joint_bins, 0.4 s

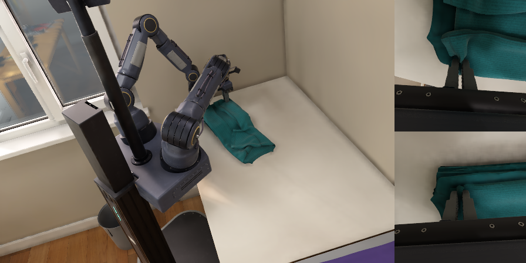R joints -21 89 20 38 -41 69 -118, 586 112 77, 0 1 -100, -32 -95 0, 7. L joints -8 51 -6 107 -36 28 18, 440 161 78, 0 1 -100, -31 -95 -1, 5. Torso joints 594. Base. Camera -436 -996 1048, 46 65 -60, 70 -68 -20

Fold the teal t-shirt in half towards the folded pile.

128 128 128 128 128 128 128 19 128 128 128 128 128 128 128 0 128 128 128 128
